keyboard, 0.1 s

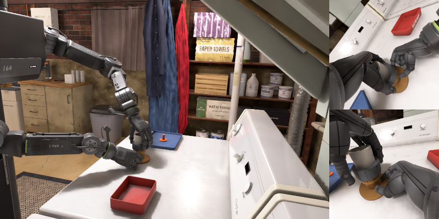R -99 411 836, 36 63 69, 90 -3 -44, 11, tips 18 22 103, 16 55 103, 5 37 62, -8 34 54, -18 33 49. L -93 356 859, -1 100 2, -76 -2 65, 68, tips 12 1 104, 18 -79 105, 3 -79 105, -10 -79 102, -24 -80 90. Base. Camera 424, 1 23 97, 100 -3 0

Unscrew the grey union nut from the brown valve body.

R> z9 L> e8 x1 thumb 0 -1 0
